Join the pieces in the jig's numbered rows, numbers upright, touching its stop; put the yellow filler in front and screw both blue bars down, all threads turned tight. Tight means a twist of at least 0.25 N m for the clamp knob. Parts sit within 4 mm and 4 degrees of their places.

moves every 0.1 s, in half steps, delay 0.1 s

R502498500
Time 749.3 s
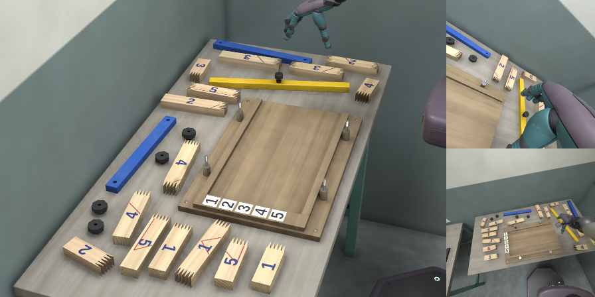C536 R552726677500600500413500549096t515488623i521606624m504606625r487607622l472604602e637618633

hold
Ri501500500r500489501l500498501
Ri502500500m501500500r500458494l502476507
Rm502500500r502437467l506446496
Rm502500500r503452448l507440467
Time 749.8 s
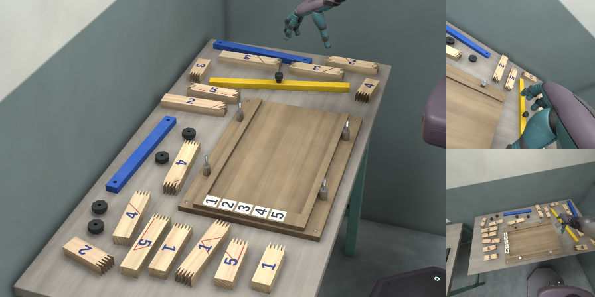C536 R552726677500600500413500549096t515488623i523605624m505606625r487574619l473587608e637618633

Ri501500500l505464455
Rl501491466
Rl500501485
Rt500501500i500499500m500499500r500500495
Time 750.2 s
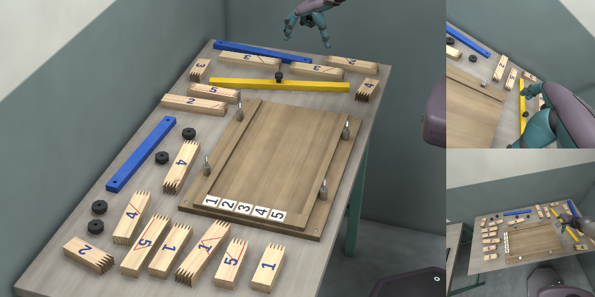C536 R552726677500600500413500549096t515488623i524605624m506606625r490540571l479538563e637618633

R502500490t500512501i500485501m500488500l500501498
R498500475i500485501
R491500446500498500500t500514501i500488500m500488500
R483498416t500512500m500488500
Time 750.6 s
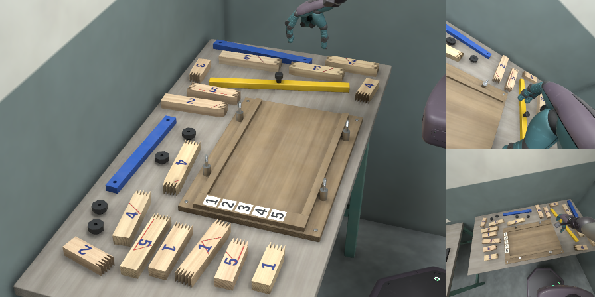C536 R552726675500600500413500549079t515499624i524591625m506595625r490540566l478539560e637617632

R478498387500496500500t500506500i500495500m500495500
R474498370500496500500t500504500i500496500m500495500
R474498362500496500500t500505500m500498500l501500499
R472498360500496500500t501515499i500494500m500493499r500501498l501500498
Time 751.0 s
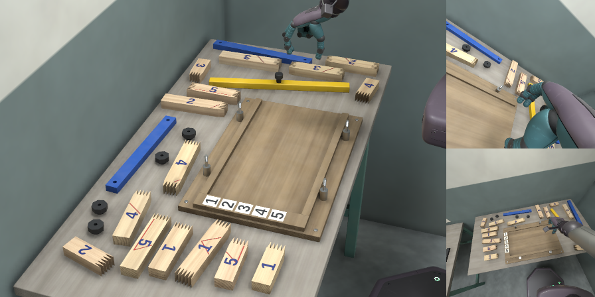C536 R548726658500600500412500547063t515508624i524585625m506586625r490540566l478539560e636616624

R470498357500496502500t500505500i500497500m500497500r500500499l500500499
R469500355500496502500t500496500i500501500m500501500r500500501l500500501
R471500355500496502500m500502500
R471500355500496500500
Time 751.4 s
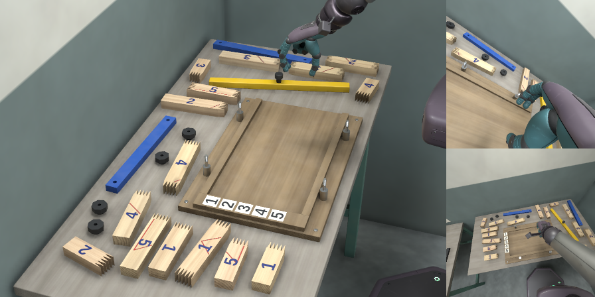C536 R543726635500600500411500545056t515513624i524583625m506584625r490540566l479539559e635616617

R470498357500496500500t500498500
R470498357498496500500
R470500357498496500500
R470500357498496502500
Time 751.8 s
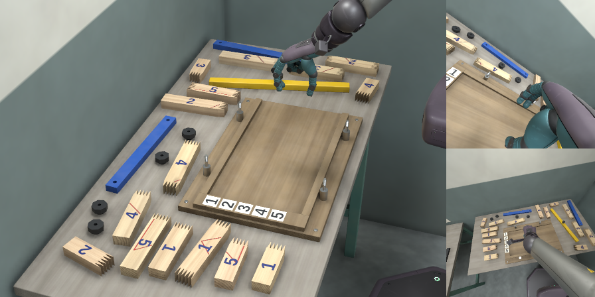C536 R537726609500600500410500543059t515510624i524584625m506584625r490540566l479539560e630617612

R472500360500496502500
R472498360500494500500
R472498360
R472498358500494500500
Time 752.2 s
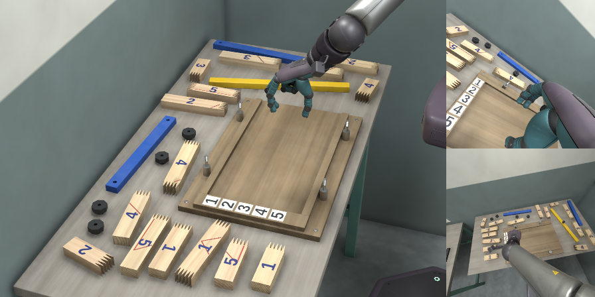C536 R533726589500600501409500541059t515510624i524584625m506584625r490540566l479539560e624619608

R472500358
R472500358500496502500e441532452
R472498358498496502500
R470498359498496500500
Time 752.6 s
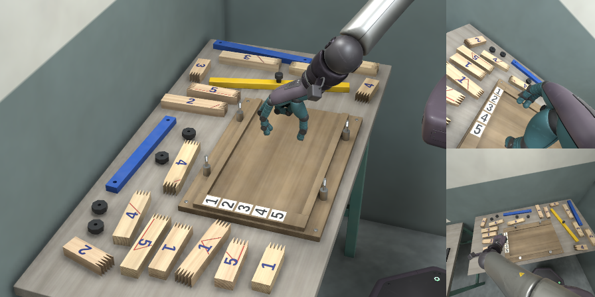C536 R528726565500600501408500539059t515510624i524584625m506584625r490540566l479539560e616623600

R470500359498496500500
R472502360500496500500
R475518366500496502500
R477540381500496502500
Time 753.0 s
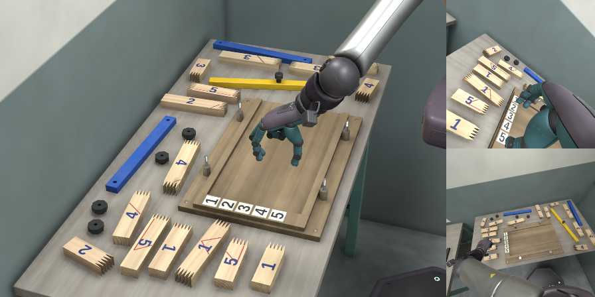C536 R523726543500600500407500537059t515510624i524584625m506584625r490540566l479539560e606630591

R482574410
R489606442
R495628469500498500500
R500640488
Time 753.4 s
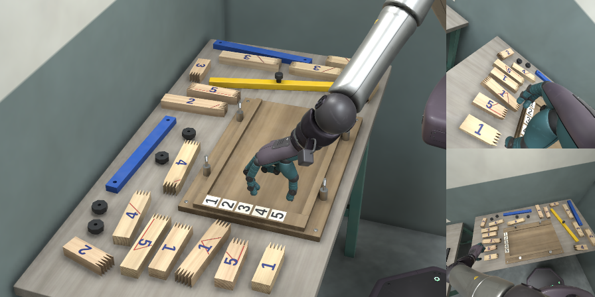C536 R519738528500600501407500536059t515510624i524584625m506584625r490540566l479539560e599640579

R502642498e461570455
R502644502
R504640503
R502634502
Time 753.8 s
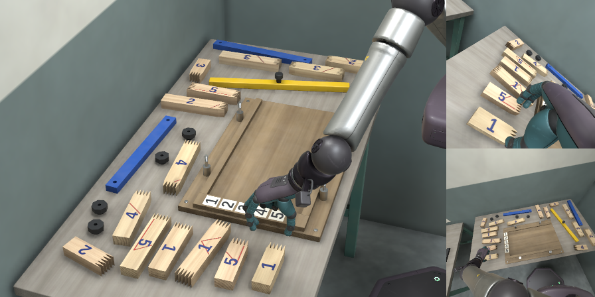C536 R519762527500600501406500535059t515510624i524584625m506584625r490540566l479539560e593651571

R504612501
R502586500
R504554501
hold
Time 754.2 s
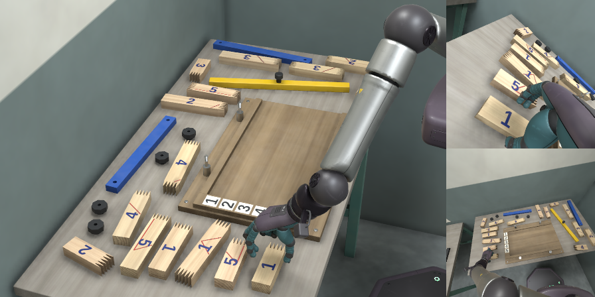C536 R519780527500600501406500535059t515510624i524584625m506584625r490540566l479539560e589663564

hold
hold
R502498500
hold
hold
R504496501
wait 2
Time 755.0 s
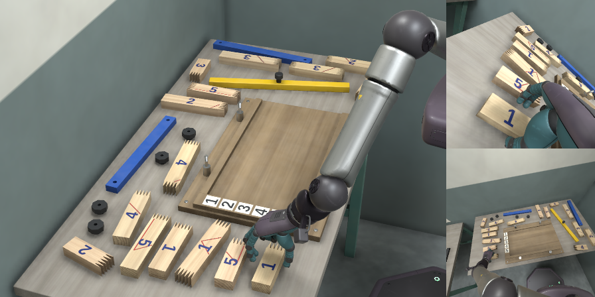C536 R519782527500600501406500535059t515510624i524584625m506584625r490540566l479539560e588665563

hold
R502500502t500502500i500499500m500499500
R502510502t500505500i500495500m500495500
R501522504t500505500
R502528502t500505500i500495500m500495500
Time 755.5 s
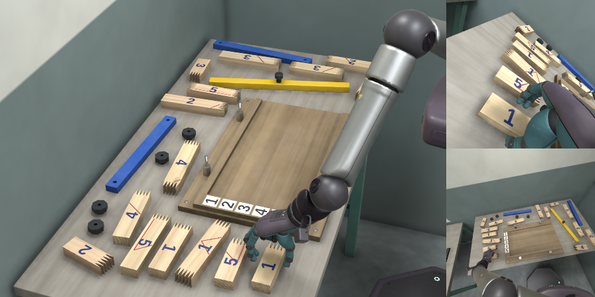C536 R519782527500600501406500535056t515512624i524582625m506582625r490540566l479539560e588665563

R502528502t500504500i500495500m500495500
R502520502t500504500i500495500m500495500
Rt500504500i500495500m500496500
Rt500504500i500495500m500496500
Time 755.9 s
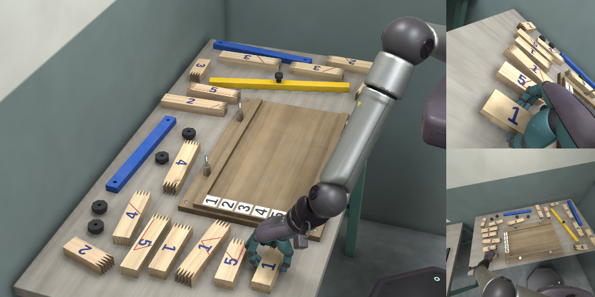C536 R519787527500600501406500535044t515517624i524576625m506576625r490540566l479539560e588668562

Rt500504500i500495500m500496500
Rt500501500i500499500m501500500
Rt501516497i499493498m500494498r500500498l500500499
Rt503531491i498486496m500487495r500500497l500500497
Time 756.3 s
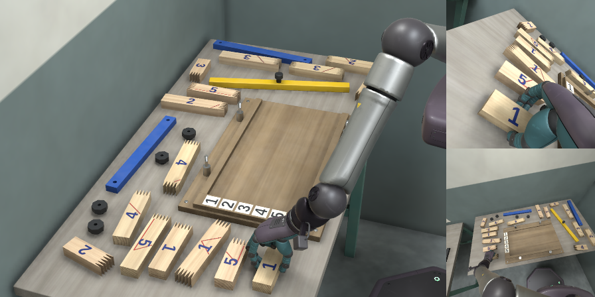C536 R519787527500600501406500535039t515518625i524572626m506573625r490540566l479539560e588668562

R502496500t504541485i498480494m499481493r500500497l501500497
R502484500t504539485r500500497
R502466502t504540485i498478494m499480493r500500497l501501498
R501440508r500500497l500500498e504460525
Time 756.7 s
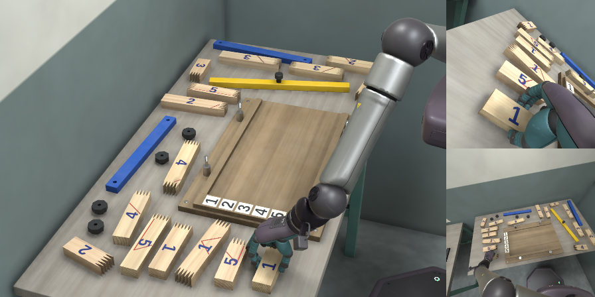C536 R519786527500600501406500535036t515521624i524572625m506572625r490540562l479539557e588667562

R497420520r500500497l500500498
R490422547t504540484i498479494m499481493r500500497l500500498
R484436576
R475462605r500501498l500501498
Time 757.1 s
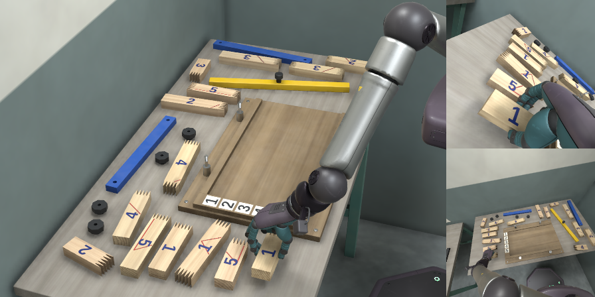C536 R518775531500600500406500535036t515521624i524571625m506572625r491540559l479540554e589658568

R470480623
R469492631
R468496635r499501499l500501499
R468498635e483482558
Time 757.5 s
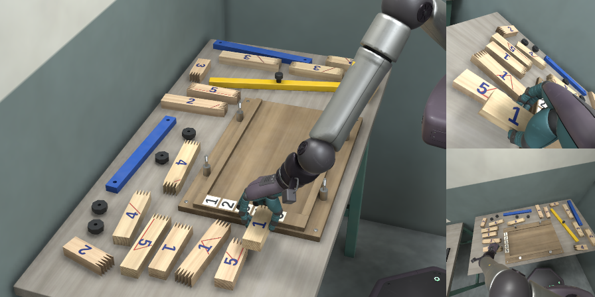C536 R514772548500600501406500535035t515521624i524572625m506572625r491541557l479541552e588653575

R468498637
R468498637r500501499
R468496637
R468496637500498502500
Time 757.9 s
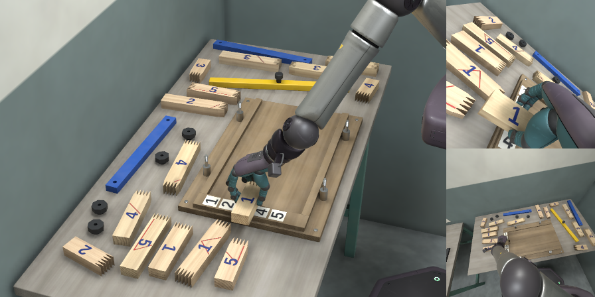C536 R508772569500600500406500535035t515521624i524572625m506572625r490542557l478542552e585650584

R468498633
R472500621
R477504604500500500500
R484520574
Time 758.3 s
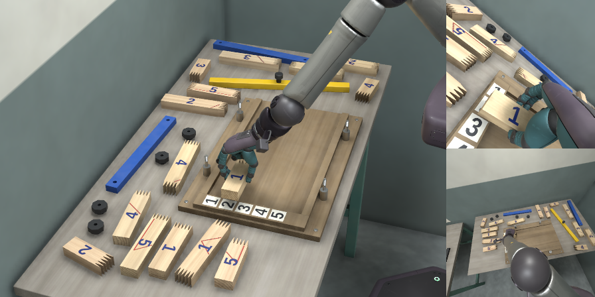C536 R502772591500600500406500534035t515521624i524572625m506572625r490542556l478542551e583650592

R491536545
R496546522e477538482
R501544508
R502530502
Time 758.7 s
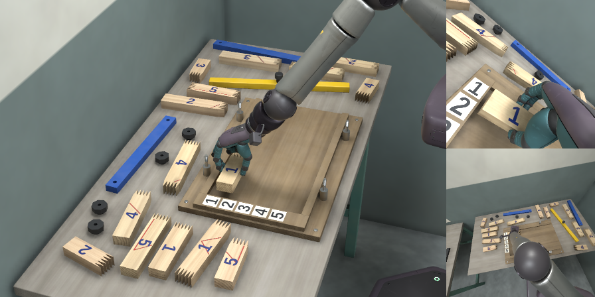C536 R500777600500600500406500534035t515521624i524572625m506572625r490542556l478542551e579653594

hold
hold
hold
hold
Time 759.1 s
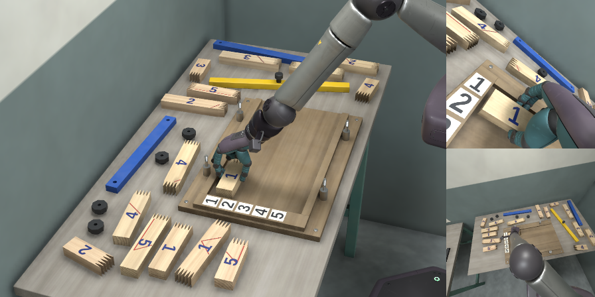C536 R500781601500600500406500534035t515521624i524572625m506572625r490542556l478542551e578657591

hold
hold
R506498503
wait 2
R504498501
hold
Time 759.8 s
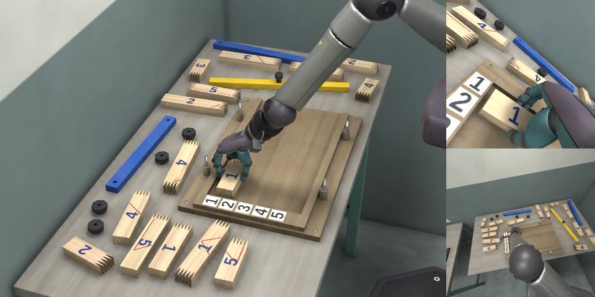C536 R500781601500600500406500534035t515521624i524572625m506572625r490542556l478542551e578657591

hold
R500504498498500500500
R497510493
R496510489
R496506485
R498500488500500502500
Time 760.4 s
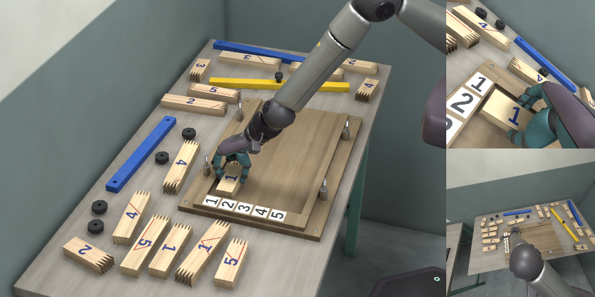C536 R499782600500600499406500534035t515521624i524572625m506572625r490542556l478542551e577658591

hold
Rt506540485r500501500
hold
hold
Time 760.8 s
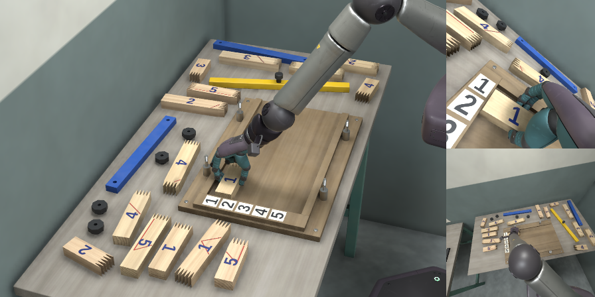C536 R499783599500600500406500535035t515521624i524572625m506572625r490542556l478542551e577659590

R501498496t503521495i499489498m500490497
R501498494t499500500i500500501m500499500r500499500
Rt500498500i500502500m500502500
R505500495t500497500i500504500m500504500
R506500499t501490499i500510499m500510500r500499502l500499501
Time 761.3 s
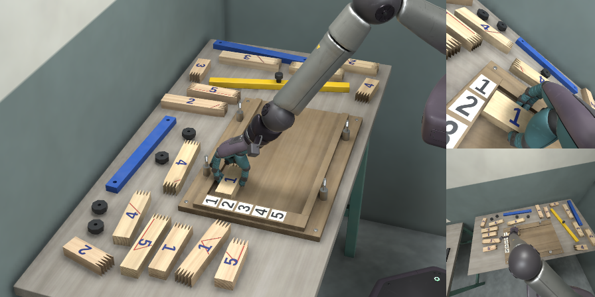C536 R499783598500600499406500534040t514518625i524574626m506574625r490542556l478542551e577659590

R508496503t501488499i500513499m500513500r500499504l500498504
R506482503t500493500i500507500m500507500l500499503
R504466499t500498500i500502500r500499506l501499506
R500460488t500501500l501499504
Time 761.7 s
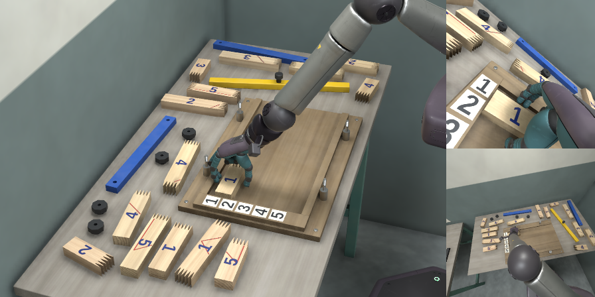C536 R499782598500600499406500534062t515508624i524585625m506585625r490541560l478540555e577658590

R495462471500502502500r500500504l501499504
R486476439502504502500
R477486405501506504500r500500502l500500501
R471496378503508505500
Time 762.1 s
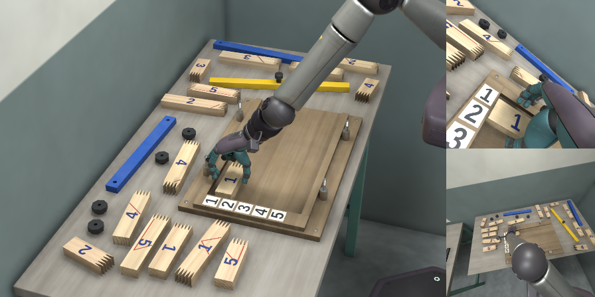C536 R497776592498600500407499536061t515509624i524584625m506585625r490540565l479539560e579654593

R467498363503508507500
R465498356503510507500e489554445
R465498354503508509500e487564445
R465498354503510509500e487574441
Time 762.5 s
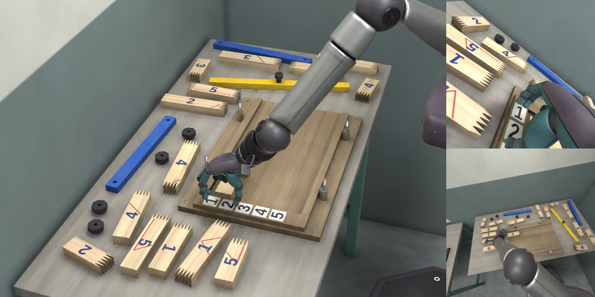C536 R492776571496600502408495540061t515509624i524584625m506585625r490540566l479539560e578660586

R464498358503508507500
R468500371503508507500
R473506390503506505500
R484520424501504504500
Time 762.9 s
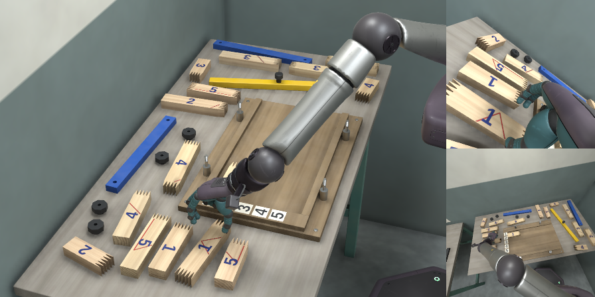C536 R485776548492600504411491544061t515509624i524584625m506585625r490540566l479539560e576672577

R491528456
R499524484
hold
R502504500
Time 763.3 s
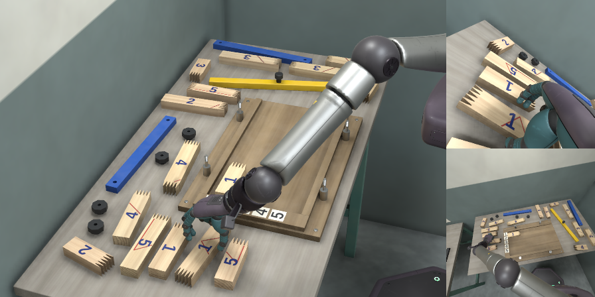C536 R484781540491600505411490545061t515509624i524584625m506585625r490540566l479539560e575683571

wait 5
R502496502
hold
hold
R504510501t500506500i500495500m500495500
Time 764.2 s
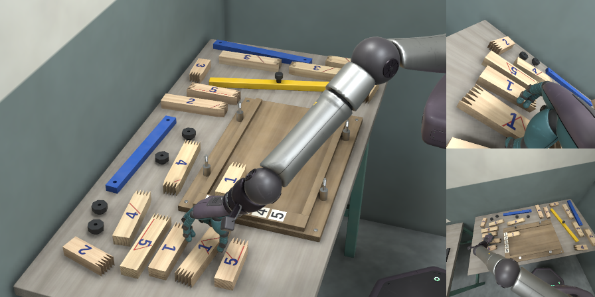C536 R483781541491599504411490545061t515509624i524584625m506585625r490540566l479539560e575683571

R504524501500502500500
R504536501t500506500i500495500m500495500
R502534500t500504500i500495500m500495500
R502524500t500504500i500495500m500495500
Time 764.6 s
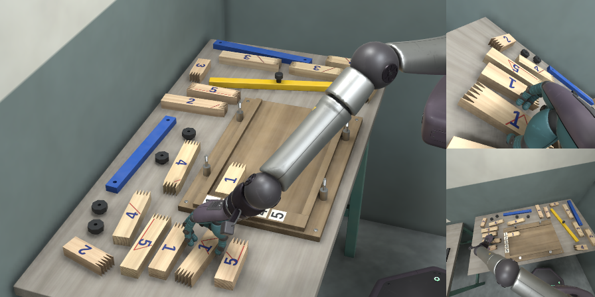C536 R483785541491599505412490546049t515515624i524579625m506579625r490540566l479539560e575686570

Rt500504500i500495500m500495500
Rt500504500i500495500m500495500
R504498501t500503500i500495500m500495500
Rt500505499i500497499m500497499
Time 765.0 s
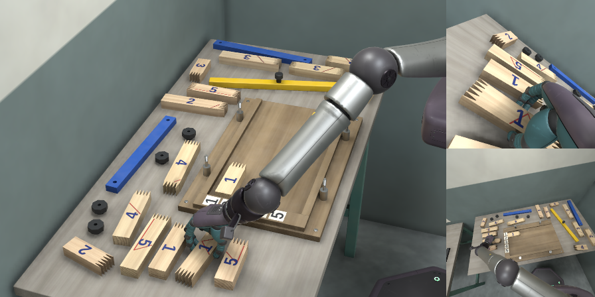C536 R483787541491599505412490546040t515518624i524573625m506573625r490540566l479539560e575689570

Rt502521496i499491498m500491497r500500497l500501498
Rt503536489i498484496m500485494l501500497
R504494503t504539486i498481495m499482493r500500497l501500497
R504482503t504539485i498479494m499480492r500500497l501500497
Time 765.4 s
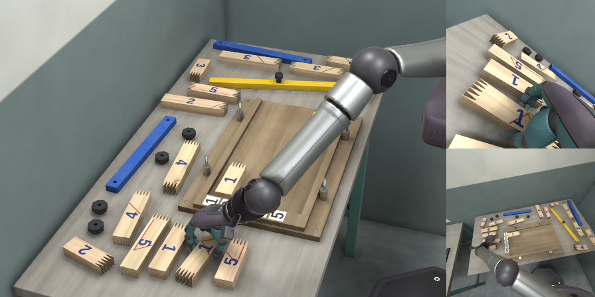C536 R483787540491599505412490546036t515521624i524572625m506572625r490540564l479539557e575688570

R504464503t504539485i497478494m499479492r500500497
R504436511r500500497l500500498
R510418524r500500497l500500498
R518420552500498502500
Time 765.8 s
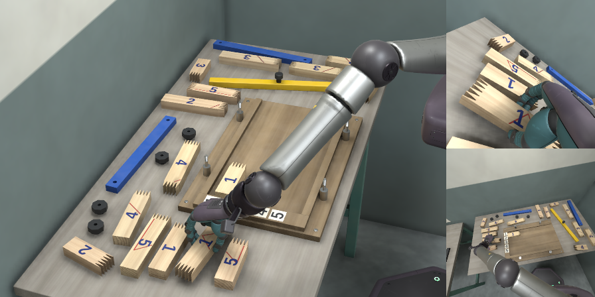C536 R483781541491599504412490546036t515521624i523572625m506572625r491540560l479539554e575685570

R529438582500496500500m500481493r499501498l500501498e514402541
R537464609502496500500e515408547
R542480626502494500500
R545492635r500501499l500501499
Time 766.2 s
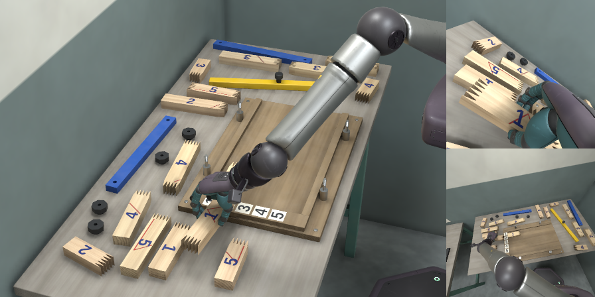C536 R487772554490599505411489544036t515521624i523572625m506572625r490541558l479540552e578669576

R547496637500494500500
R548498640
R548498640500496498500i498479494r500501499l500501499e518454527
R546498639500496498500e517462519
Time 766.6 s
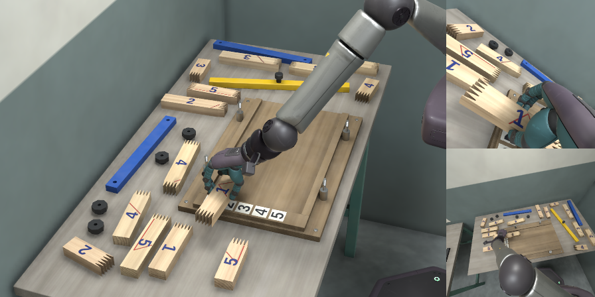C536 R494772576490599504410489541036t515521624i523572625m506572625r490541557l478541552e581658582

R546498639500494500500e517472509
R545498637e509476522
R548498631500496500500e498472564
R548498631500496498500
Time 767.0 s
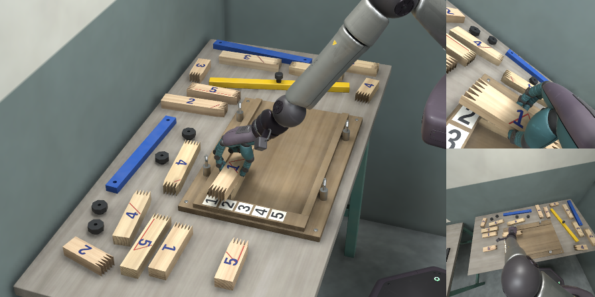C536 R502772601490599504408489539036t515521624i523572625m506572625r490542556l478542551e584651587

R547500633
R547498637500494500500e493472679
R545498635500494500500e505480697
R542496626500494502500e517488695
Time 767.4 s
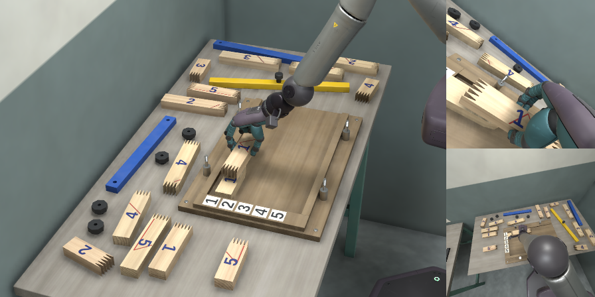C536 R508772620491599504408490537036t515521624i523572625m506572625r490542556l478542551e582647605

R538498614500494502500e527500673
R529512586e520516639
R519532556e506534610
R509546530e492548586
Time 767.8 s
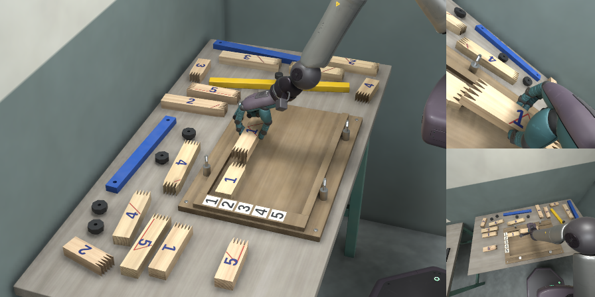C536 R513773637490599504407489534036t515521624i523572625m506572625r490542556l478542551e585646634

R504548513e489552569
R503534507
R504518503
hold
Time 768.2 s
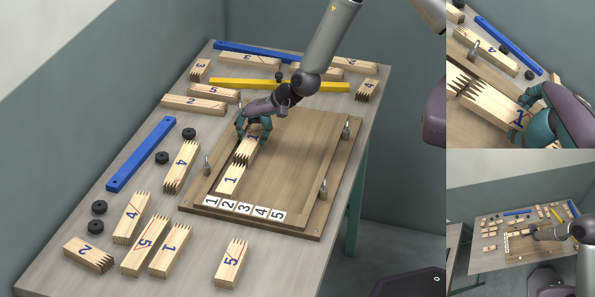C536 R514780640490599504407489534036t515521624i523572625m506572625r490542556l478542551e584653646

hold
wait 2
R500504498496500497500
R499508494494498497500
R497510491
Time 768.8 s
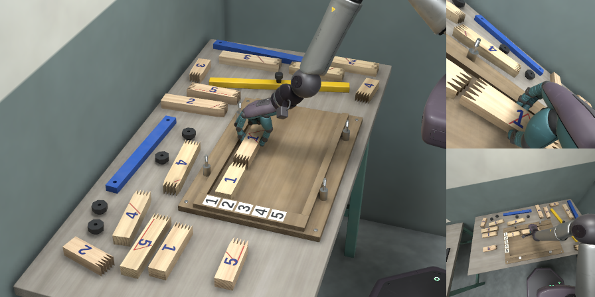C536 R514781640490599503407489534036t515521624i523572625m506572625r490542556l478542551e584654647

R498506489
R498502489
R498498486
R495498481
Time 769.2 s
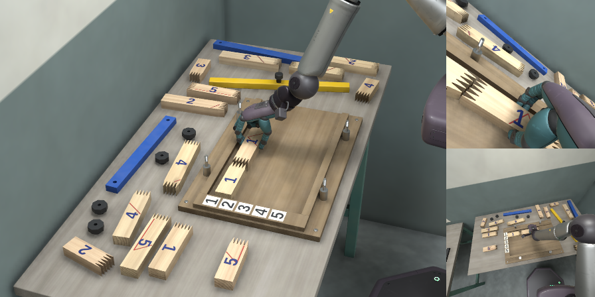C536 R513782638491600501406491534036t515521624i523572625m506572625r490542556l478542551e583655647

R494498475
R492498472
R494498475
R497498483
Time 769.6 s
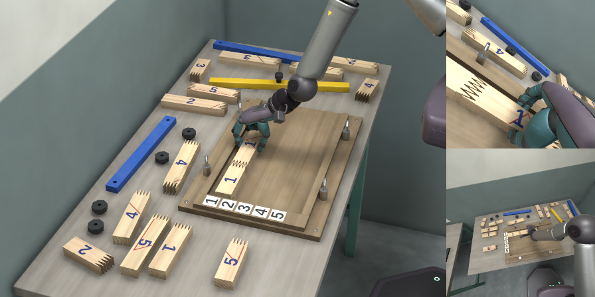C536 R512782634491600501406491533036t515521624i523572625m506572625r490542556l478542551e582655645

hold
hold
hold
R501498496t501521495i500490498m499490497
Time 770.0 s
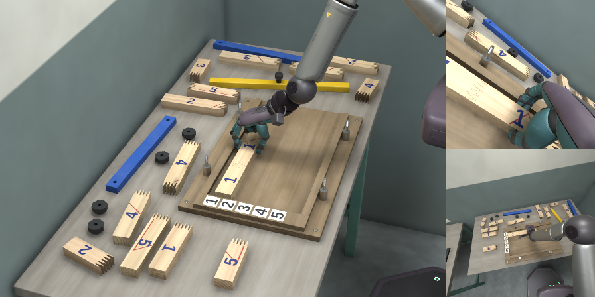C536 R511782633491600501406491534036t515521624i523572625m506572625r490542556l478542551e581656643

Rt501500500i500499500m500499500
Rt500498500i500502500m500502500
R503498496t500497500i500504500m501504500
R505498497t501491500i500510500m500509500r500499502l500499501
R506496501t501492500i500508500m500508500r500497503l501498505
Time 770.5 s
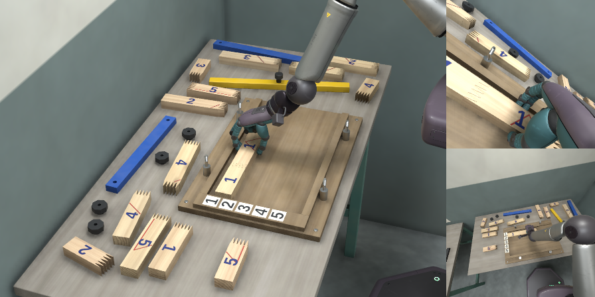C536 R511782632491600501406491533043t514517624i524575625m506575625r490542556l478542551e581656643

R506488503t501497500i500503500m500503500r500499506l500499503
R506472503t500501500r500500504l501499505
R504448501t500502500r500499503l500499504e523456473
R504426501r500500502e533438461
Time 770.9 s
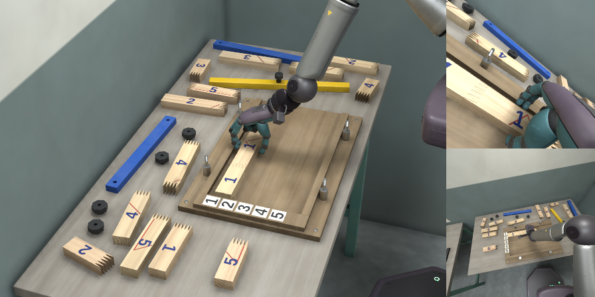C536 R512780632491600501406491534053t515512624i524581626m506580625r490540562l479540556e582654643

R502410500r500500502l500500502e542428452
R502406500r500500502e546428451
R502422500r500500502l501500501e541442458
R502440500e530458464
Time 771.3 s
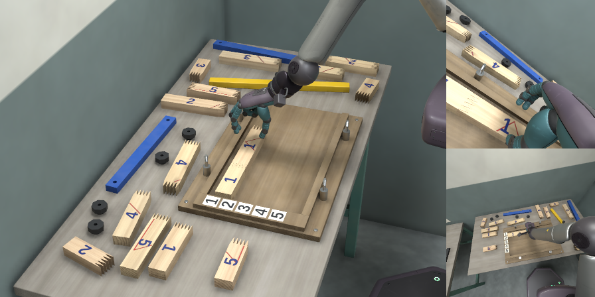C536 R512767632491600501406491534053t515513624i524580626m506580625r490540565l478540559e588644636

R502466500e518476479
Re508488489
hold
hold
